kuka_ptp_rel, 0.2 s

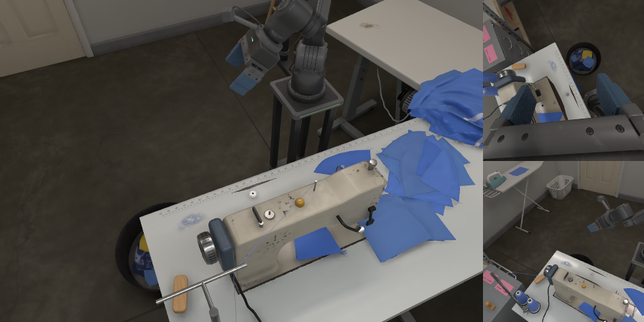R joints -53 -12 117 -42 64 -95, 318 175 445, 63 -18 -76, -29 -96 -2, 94. Camera 571 818 973, -23 -59 -77, -92 39 -2

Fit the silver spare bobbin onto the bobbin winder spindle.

PTP_REL {A1 -0.38, A2 3.35, A3 5.47, A4 -4.08, A5 -6.68, A6 6.65}
GRIP(60.0)
